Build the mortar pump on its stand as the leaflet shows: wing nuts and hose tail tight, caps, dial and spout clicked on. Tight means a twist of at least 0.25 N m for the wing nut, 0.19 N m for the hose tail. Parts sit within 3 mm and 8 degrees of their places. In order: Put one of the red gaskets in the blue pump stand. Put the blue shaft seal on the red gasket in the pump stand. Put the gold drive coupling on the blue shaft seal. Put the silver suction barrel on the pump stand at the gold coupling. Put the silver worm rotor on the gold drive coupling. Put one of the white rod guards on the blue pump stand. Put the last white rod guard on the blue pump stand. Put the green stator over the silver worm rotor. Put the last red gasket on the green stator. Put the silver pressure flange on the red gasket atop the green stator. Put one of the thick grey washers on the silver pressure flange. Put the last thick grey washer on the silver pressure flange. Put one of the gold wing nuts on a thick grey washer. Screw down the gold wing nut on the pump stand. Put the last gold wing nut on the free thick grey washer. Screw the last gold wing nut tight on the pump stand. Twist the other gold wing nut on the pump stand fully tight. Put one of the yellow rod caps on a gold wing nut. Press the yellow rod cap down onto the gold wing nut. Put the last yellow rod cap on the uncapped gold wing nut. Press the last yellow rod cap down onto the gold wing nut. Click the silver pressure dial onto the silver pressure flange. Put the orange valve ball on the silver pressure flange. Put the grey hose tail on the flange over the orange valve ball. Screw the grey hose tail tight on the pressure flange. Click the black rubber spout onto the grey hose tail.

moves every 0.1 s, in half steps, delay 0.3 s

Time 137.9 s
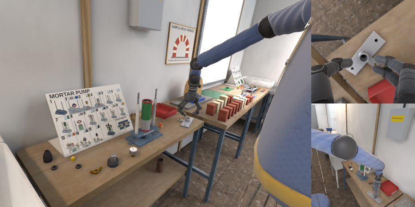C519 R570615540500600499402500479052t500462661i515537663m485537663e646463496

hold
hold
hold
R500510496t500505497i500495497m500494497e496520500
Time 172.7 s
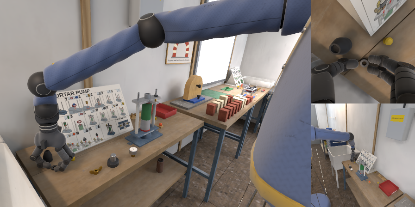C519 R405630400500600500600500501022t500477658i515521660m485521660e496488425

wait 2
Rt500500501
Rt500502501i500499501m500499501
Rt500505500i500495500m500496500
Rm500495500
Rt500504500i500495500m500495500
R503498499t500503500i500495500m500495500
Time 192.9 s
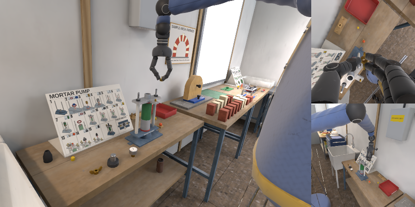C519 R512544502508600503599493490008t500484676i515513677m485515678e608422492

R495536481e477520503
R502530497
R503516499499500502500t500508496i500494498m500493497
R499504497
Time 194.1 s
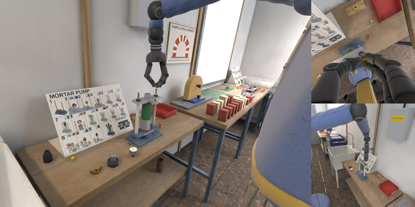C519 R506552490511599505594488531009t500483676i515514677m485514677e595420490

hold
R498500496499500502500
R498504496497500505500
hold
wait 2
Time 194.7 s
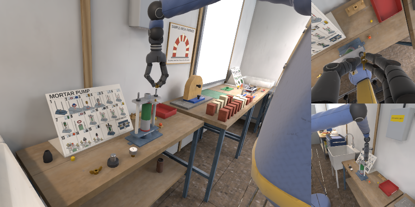C519 R506552490510599505594489531009t500483676i515514677m485515677e595421490

R498496495
hold
R500496496
R498496495
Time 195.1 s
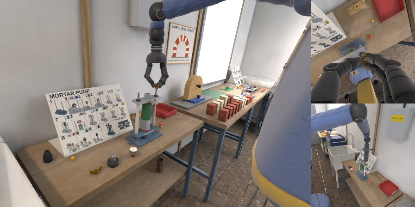C519 R506553491508600503594491532009t500483676i515514677m485515677e597422491

hold
hold
hold
R502498497
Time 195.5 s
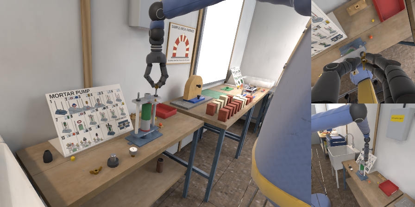C519 R505553490508600503594491532009t500483676i515514677m485515677e597422491

R504498498
R503500499502500501500
R501502498
R500506496
R500506496
R499504497
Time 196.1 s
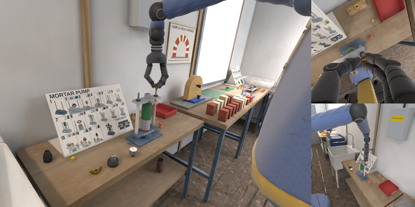C519 R506553490508600504594491531009t500483676i515514677m485515677e597422491

hold
hold
hold
hold
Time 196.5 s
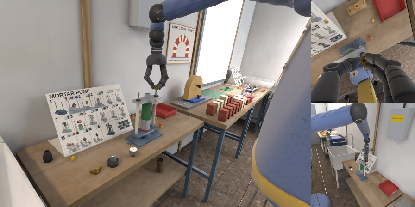C519 R506555490508600504594491531009t500483676i515514677m485515677e597423491

hold
R501496498
hold
R501496498
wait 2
R501512498
R502526497
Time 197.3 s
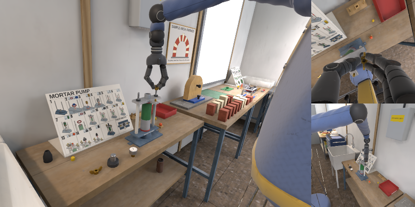C519 R506555490508600504594491531009t500483676i515514677m485515677e597423491

R502526497
R499516497t500510496i500494498m500494498
hold
R502498497m500493498
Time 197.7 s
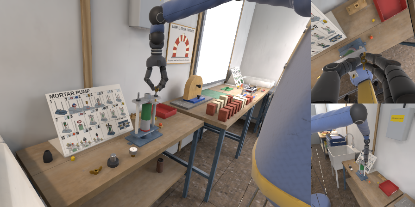C519 R506558490508600504594491531009t500483676i515514678m485514677e596425492

hold
hold
Rt500512495i500493498m500492497
R499500497t500513494i500492497m500491496
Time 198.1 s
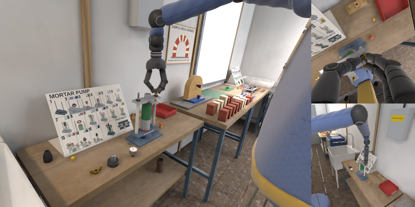C519 R506561490508600504594491531009t500483676i515514678m485515678e596426492

R499502497t500514494i500491497m500490496
R501504498
R501496498
hold
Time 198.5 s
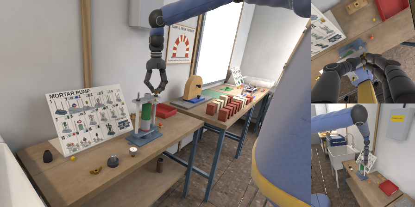C519 R506561490508600504595491531008t500483676i515514678m485515678e596426492

hold
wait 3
R501496498500538500500
R502496501500576500500
R502496501500590500500e505526507
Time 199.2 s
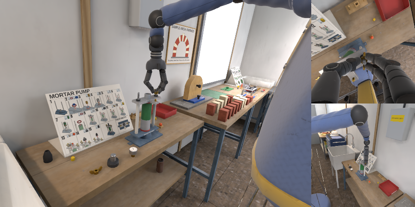C519 R506561490508600504595491531008t500484676i515513678m485514677e596427492

R502496501500592500500
R502496501501592498500
R502496501501584498500
R503496499500554500500
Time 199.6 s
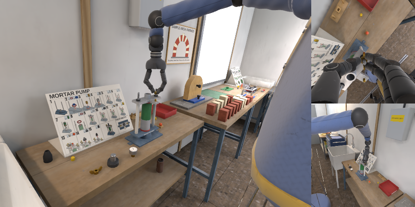C519 R506561491509600499597491479008t500484676i515513678m485515678e597430493

hold
hold
Rm500488496
Rt500510496i500494498m500491497
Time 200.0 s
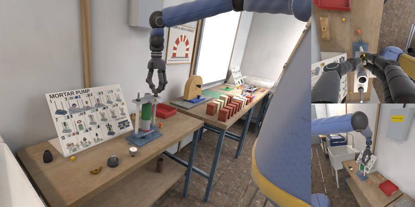C519 R506561491507600495575491435007t500484676i515513678m485515678e601435495

Rt500503499i500498499m500497499
Rt500499500i500501500m500501500
Rt500498500i500502500m500502500
Rt500497500i500503500m500503500
R499498497t500496500i500505500m500504500
R499498497t500488500i500514500m500512500
Rt500480500i500521500m500519500
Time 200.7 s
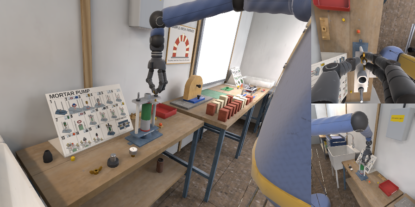C519 R506561491507600495576491435012t500482676i515514678m485517678e601435495

Rt500476500i500526500m500524500
Rt500484500
hold
hold
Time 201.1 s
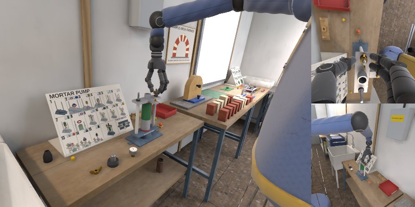C519 R506561492508600495576491435044t500465676i515531678m485532678e601436495

R504496493502500501500i500501500e504498500
R521496480505500507500e539498504
R538494469508500514500
R545494482507500511500
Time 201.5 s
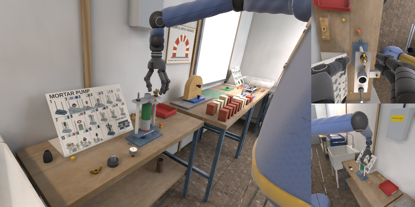C519 R506561491507600495576491435069t500454676i515545678m485545678e601435495

R540496502
R536498502
R535500490
R532498477t500501500
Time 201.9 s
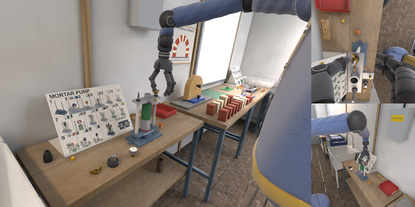C519 R514560488500600500576500435069t500454676i515545678m485545678e612435496

R524498465
R510496458t500503500
R497496457e487496499
R478498462500500500500t500504500
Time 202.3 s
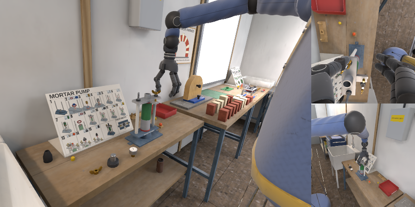C519 R520561486500600500576500435072t500451677i515545678m485545678e620436496

R466498471t500502500
R460498486
R458498501
R463498516
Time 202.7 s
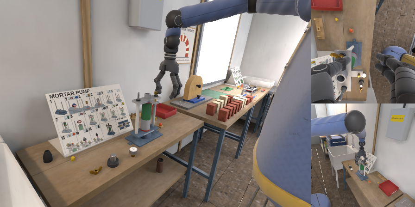C519 R519561478500600500576500435069t500454676i515545678m485545678e618436496

R474498529t500496501
R489496535
R504496537t500494501e509500500
R520498534e522500501
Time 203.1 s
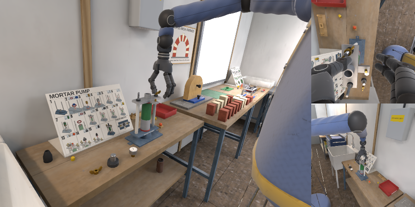C519 R511561480501600500576499435066t500457676i515545678m485545678e610436496

R530496524t500497500
R540496511
R541498496t500501499
R536498481
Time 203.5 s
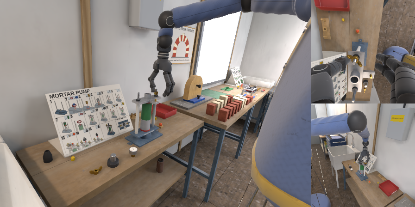C519 R512561488500600500576500435072t500451677i515545678m485545678e611435496

R527498469t500503499
R514498460t500504500
R501498457t500505500
R483498461t500505500e475496500
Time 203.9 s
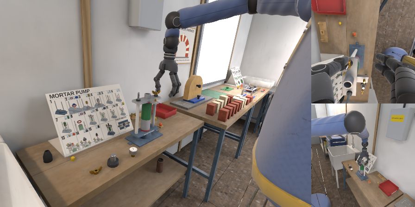C519 R520561487500600500576500435074t500449677i515545678m485545678e620436496

R470498464t500504500
R461496480
R459498495
R462498511t500498500
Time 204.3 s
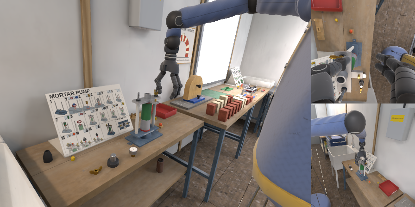C519 R520561479500600501576500435069t500453677i515545678m485545678e618436496

R470498524t500496500
R483496534t500495500
R497496537t500494500
R514498536t500495501
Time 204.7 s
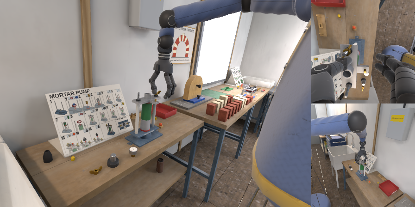C519 R512562479501600500576500435066t500457676i515545678m485545678e610436496

R527498529t500496501e527502501
R534496517e534500501
R540496502e538504501
R538498485t500502500
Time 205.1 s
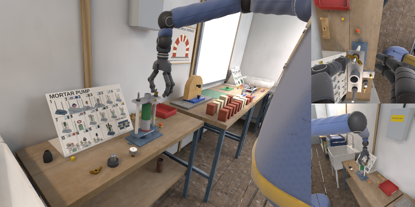C519 R512562487501600500576499435071t500452677i515545678m485545678e611436496

R531496474
R519496463t500504499
R506498457t500505499
R491498458t500505499
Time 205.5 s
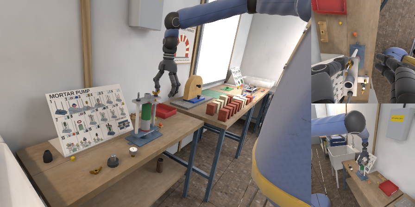C519 R520562487500600500576500435074t500449677i515545678m485545678e619436496

R475498463t500504500
R464498475
R459498488e457498499
R460498505t500499500e464496498
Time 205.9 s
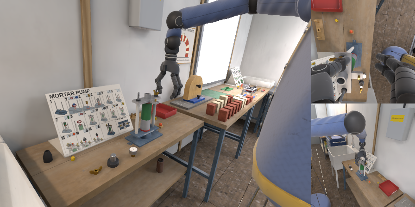C519 R520562480500600501576500435070t500453676i515545678m485545678e619436496

R467498518t500497500e473500499
R479498529
R490498538t500495501
R508498539t500494501
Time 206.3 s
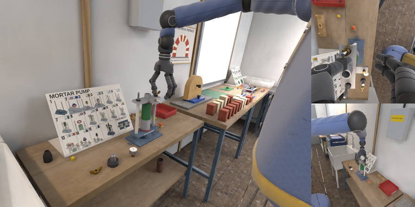C519 R512562479501600500576500435066t500457676i515545678m485545678e611435496

R522498533
R534496521t500497500
R539496508
R539496492
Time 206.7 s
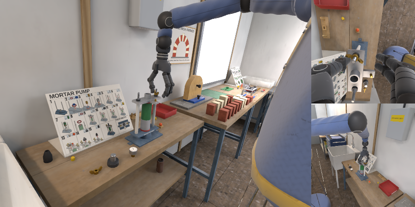C519 R511562487501600500576499435071t500452677i515545678m485545678e610436496

R535496479t500502500e528500500
R524498465t500503500
R512498459t500504500
R497498457t500505500
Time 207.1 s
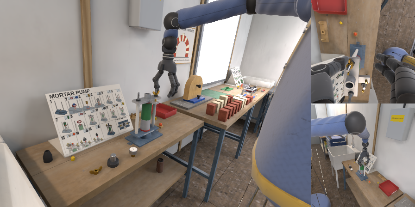C519 R519562488500600500576500435074t500449677i515545678m485545678e618437496

R481498461t500505500
R467498470t500504499
R460498482t500501500
R460498498t500499500
